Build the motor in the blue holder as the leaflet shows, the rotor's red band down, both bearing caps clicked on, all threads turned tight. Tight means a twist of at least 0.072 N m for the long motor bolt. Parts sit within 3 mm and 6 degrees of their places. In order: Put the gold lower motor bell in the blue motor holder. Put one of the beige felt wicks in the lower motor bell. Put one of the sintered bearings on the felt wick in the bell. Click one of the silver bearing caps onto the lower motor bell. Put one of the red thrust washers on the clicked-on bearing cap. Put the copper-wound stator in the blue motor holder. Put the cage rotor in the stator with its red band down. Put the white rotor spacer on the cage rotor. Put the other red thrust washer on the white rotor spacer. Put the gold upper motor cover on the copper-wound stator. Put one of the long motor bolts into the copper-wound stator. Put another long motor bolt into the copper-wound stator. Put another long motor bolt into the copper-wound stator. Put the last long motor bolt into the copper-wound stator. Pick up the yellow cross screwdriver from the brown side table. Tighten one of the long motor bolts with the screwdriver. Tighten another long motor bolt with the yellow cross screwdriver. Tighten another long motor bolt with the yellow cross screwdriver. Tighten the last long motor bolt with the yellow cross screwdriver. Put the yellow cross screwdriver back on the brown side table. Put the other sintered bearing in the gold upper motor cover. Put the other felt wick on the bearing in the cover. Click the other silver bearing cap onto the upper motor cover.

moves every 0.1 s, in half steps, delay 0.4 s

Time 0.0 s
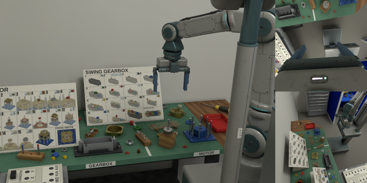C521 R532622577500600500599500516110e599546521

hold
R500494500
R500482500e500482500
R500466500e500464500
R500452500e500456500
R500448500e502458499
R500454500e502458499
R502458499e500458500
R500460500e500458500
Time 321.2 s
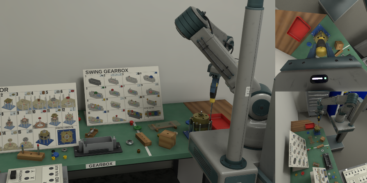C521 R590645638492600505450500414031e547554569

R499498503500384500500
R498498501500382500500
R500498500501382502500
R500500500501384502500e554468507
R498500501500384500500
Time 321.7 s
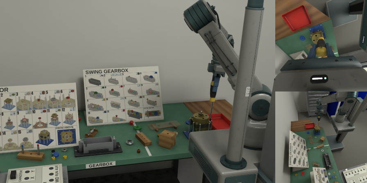C521 R590644638491600499509499400031e554548570

R498500501500384500500
R500498500499384503500e547480499
R500498500499384503500
R498500501500384500500
R499500498500384500500e538484493
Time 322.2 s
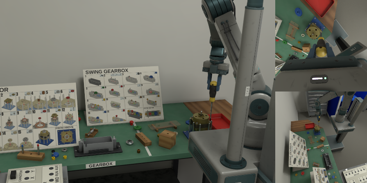C521 R589644639497600492593499462031e570539572

R501498497500384500500
R499498498501382502500
R500500500501384502500
R502500499500384500500e536488490
R499498498500384500500
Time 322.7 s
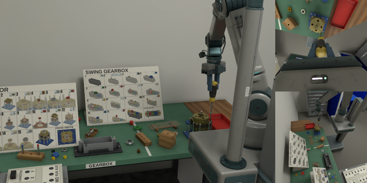C521 R589644639506600493577500564031e581534572

R499500498500384500500
R502500499500384500500
R502498499498382501500
R501500497498390501500
R500508500501432502500
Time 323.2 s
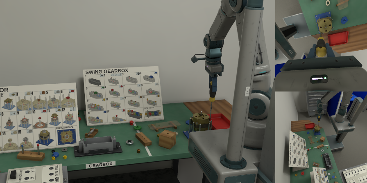C521 R589644638509600503469499595031e595530569

R500514500500476500500
R500510500500496500500
hold
hold
hold
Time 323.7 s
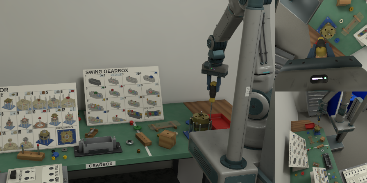C521 R589645638504600508413499549031e600529568

R498504501500550500500e479504504
R498504501500598500500
R498504501499618498500
R500504500499620498500
R500504500500620500500e452512511
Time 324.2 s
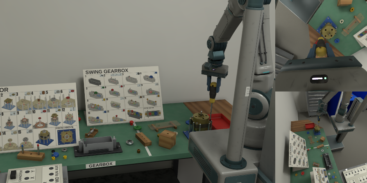C521 R590645638505600508420499560031e598529568

R500504500502620499500
R500504500499620498500
R500504500499620498500e449518513
R500504500499620498500
R500504500499620498500
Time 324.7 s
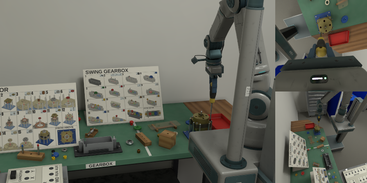C521 R589645638509600499515500599031e588531570

R502504499499620498500e450522510
R502504499499620498500
R499504498499620498500e447526505
R499504498499620498500
R499504498497620499500
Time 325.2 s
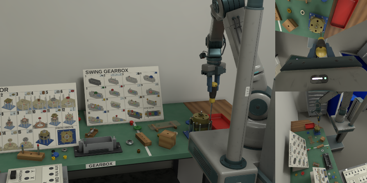C521 R590645639502600492594500533031e577536573

R501504497497620499500e444534501
R501506497497620499500
R498506497499620498500
R498506497499620498500e432546493
R499506498497620499500
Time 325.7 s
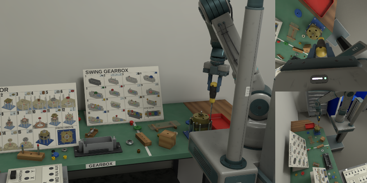C521 R590645639494600493580501440031e567540573

R497506499497620499500
R499504498497612499500e433562494
R499498498499572498500
R497492499499520498500
R500490500498458501500
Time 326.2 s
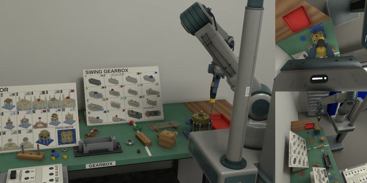C521 R590645638490599502483500401031e551551571

R500494500498410501500
R501498502498388501500
R499498503501384502500
R500498500501384502500e561456507
R500498500501382502500
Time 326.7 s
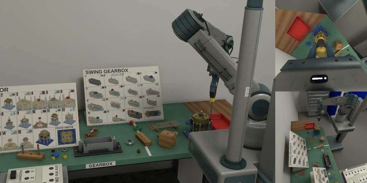C521 R590644638491600503465500406031e545556569

R498498501500382500500
R500498500500384500500e550472505
R500498500501384502500
R498500501499384503500
R500500500500384500500e541482498
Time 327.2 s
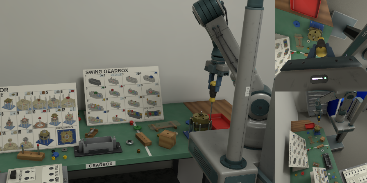C521 R590644639493600494567500426031e562543572

R500500500500384500500
R497498499500384500500
R500498500501384502500e544484492
R502500499501384502500
R499500498500384500500
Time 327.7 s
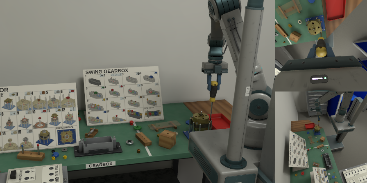C521 R590644639503600491597500524031e575536572

R499498498500384500500
R501500497500382500500
R502500499500382500500e535490488
R500500500498384501500
R500498500498384501500
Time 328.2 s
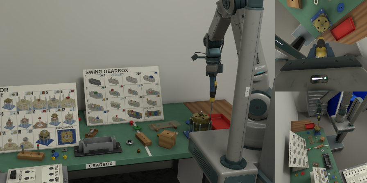C521 R589644639509600498524500597031e587532570

R502500499500392500500
R502506499501432502500
R499514498500474500500
hold
R500504500
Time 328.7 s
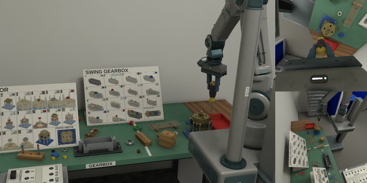C521 R589644638506600507426500567031e597529568

hold
hold
R500504500500550500500
R500504500500598500500e465508508
R498504501499618498500
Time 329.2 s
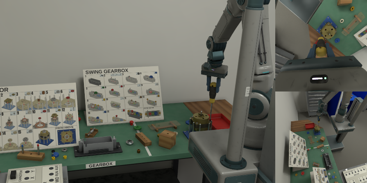C521 R589645638505600509413500550031e599529568

R498504501501620497500
R500504500502620499500
R502504499500620500500e448516511
R500504500499620498500
R498504501498620497500
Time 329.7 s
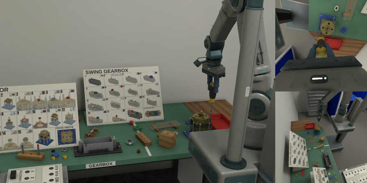C521 R589645638509600504463500593031e594530569

R500504500499622498500e446522515
R502504499499622498500
R502504499499620498500
R501504497499620498500e447526509
R501504497499620498500
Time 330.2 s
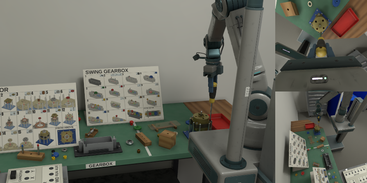C521 R589645639507600494565500576031e582534572

R499504498498620497500
R499504498497620499500e444534504
R501504497497620499500
R499504498497620499500
R499506498497620499500e438542498
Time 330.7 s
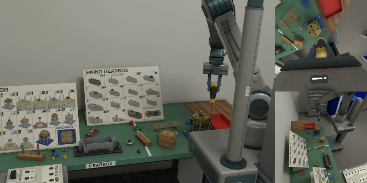C521 R590645639497600492594500467031e567540573

R499506498497620499500
R498506497497620499500
R498506497499620498500e434560492
R498504497499612498500
R497498499497572499500
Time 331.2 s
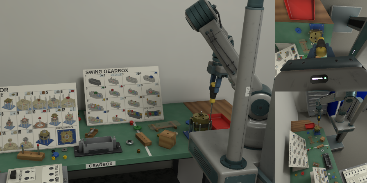C521 R590645639490599498525501403031e556548572

R498492501497520499500
R500490500498458501500
R500492500498410501500e548452506
R501498502499388503500e557448509
R501500502501384502500
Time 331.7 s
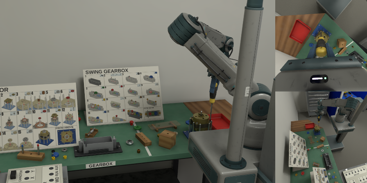C521 R590645638492599506444501417031e541560570

R500498500501382502500
R500498500500382500500
R498498501500384500500e550466505
R498498501501384502500
R500498500501384502500
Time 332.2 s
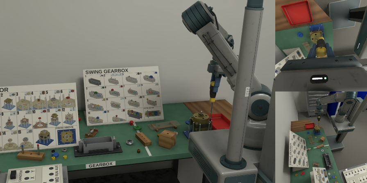C521 R590644638490599497527500404031e553550571

R500500500500384500500e544476499
R498500501500384500500
R497500499500382500500e542480495
R502498499499384503500
R501498497498384501500
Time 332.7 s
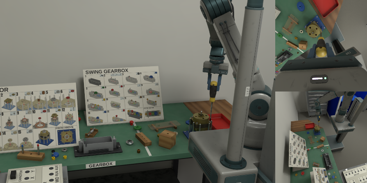C521 R590644639498600490598500479031e568540573

R500498500500384500500e544484487
R497500499501384502500
R499500498501384502500
R502500499500384500500
R502498499500382500500e540488489
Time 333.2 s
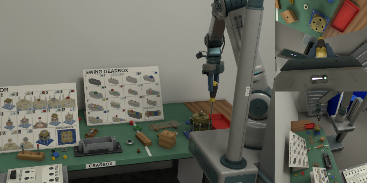C521 R589644639509599494555500583031e583533571

R499500498500382500500
R499500498500384500500
R502500499498392501500
R502506499498432501500
R500514500500474500500
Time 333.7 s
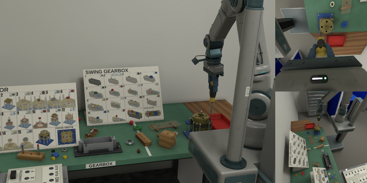C521 R589644638509599504461500592031e593530569

hold
R500504500
hold
hold
R500504500500546500500
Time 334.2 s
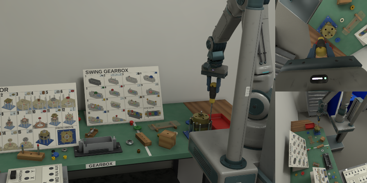C521 R589645638505599509414500551031e598529568

R500504500500592500500e464508506
R498504501499612498500
R498504501501612497500
R500504500501612497500
R502504499500612500500e449516513
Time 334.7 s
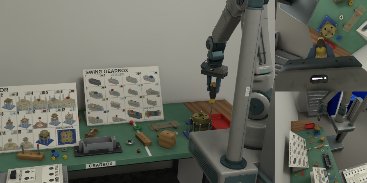C521 R590645638507600507435500576031e595530569

R500504500499612498500
R500504500499612498500
R500504500499614498500e449522513
R502504499499614498500
R500504500499612498500e448526511
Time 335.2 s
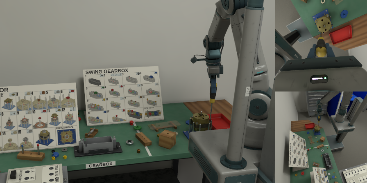C521 R589645639509600498520500598031e586532570

R501504497499612498500
R499504498499612498500
R499504498499610498500e449528508
R500504500497594499500
R499504498497578499500
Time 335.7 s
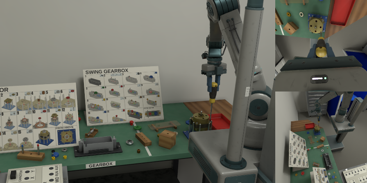C521 R590645639503600491594501534031e574537573

R499504498497570499500
R501504497497570499500e466524502
R499504498497570499500
R498504497499570498500
R498504497499570498500
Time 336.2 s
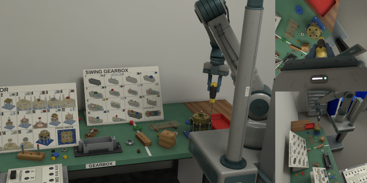C521 R590645639495599492587501451031e564542574

R499504498498566501500e464526503
R499504498498552501500
R498500501500486500500
hold
hold
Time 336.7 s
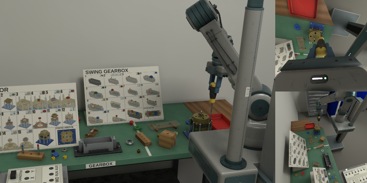C521 R590645638491600497543501410031e556547572

hold
hold
R500484500
R502466503500498500500
R505450516502490499500
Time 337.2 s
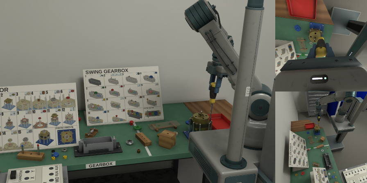C521 R590645639491599496544501410031e555548573

R509448534502480496500
R520476570505466492500
R530510602506452491500
R534530620509440492500e519528599
R533532623511434491500
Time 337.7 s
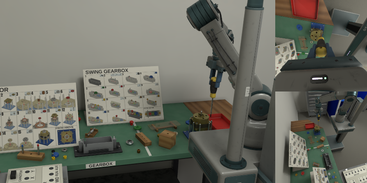C521 R591636642492600497551501414031e558546571

R531532619515428491500
R531534622517424494500
R532534624520420497500e546528582
R530532625521418499500e552530581
R527532624521420499500e564532581
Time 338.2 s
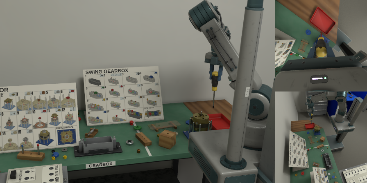C521 R598642672501600503589500454031e563552595

R526532622520422502500e574540581
R528532621519424505500e580552584
R525532621519428507500e587564585
R526532618515436509500e592582584
R523536610512444509500e592600580
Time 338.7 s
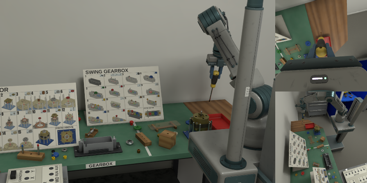C521 R605650702496598518598501518031e574559613

R518548583510456508500e576596562
R510558550509468506500
R502552522505482504500
R500540507
R500526500
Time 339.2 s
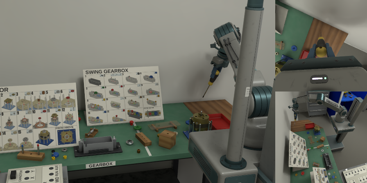C521 R611659732477595521571501571031e597579636

R501518497
R501514497
R502514496
R513518490498498497500
R525522480496498493500
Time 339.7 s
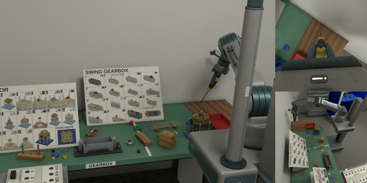C521 R612670737473594521562501578031e604592643

R538536467491500489500
R546548460487500487500
R549560458486500485500
R549568458485500483500
R542576462485500483500e487540510
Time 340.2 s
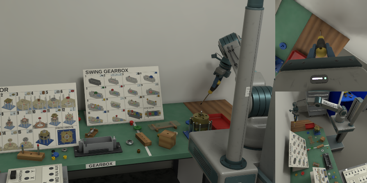C521 R617676733476595519562500579032e605591643

R537578468487500482500
R527574476488500484500
R520566483490500487500
R514554489491500489500
R507542493492500491500
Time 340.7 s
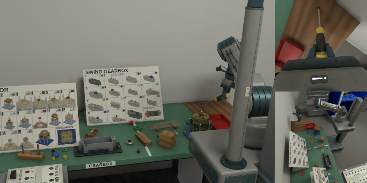C521 R628691724488599509562501579032e604596644

R504528495
R503520498497500495500
R502510499
R499504498498500497517
hold
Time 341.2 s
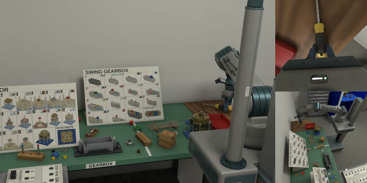C521 R632706720497600501562501578032e603608647

R500500500
hold
hold
hold
R500484500
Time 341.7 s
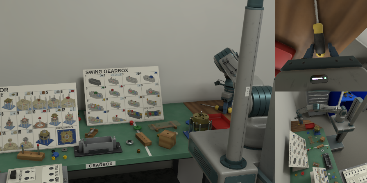C521 R632708720499600500562500578048e603610647

R500466500
R500448500
R497434499e488460491
R489420490e477444486
R475412478500502500497e465426477
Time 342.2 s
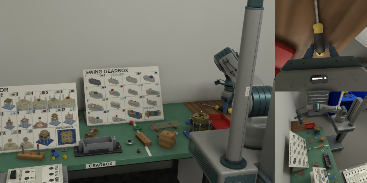C521 R632706720499600500562500578048e603610647

R450420458e446412465
R428440436e429410454
R413466424498502501500e421422448
R407488418498502501495
R406498417499502498500
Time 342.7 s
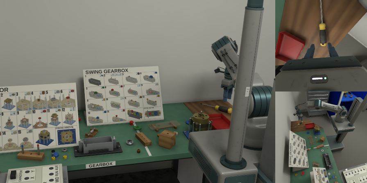C521 R627684715499600501563500578045e595591641

R405500415499502498500
R405500415e436456438
R406500417498504501496e440462436
R407498418e446464435
R409498417498504501497e449466433
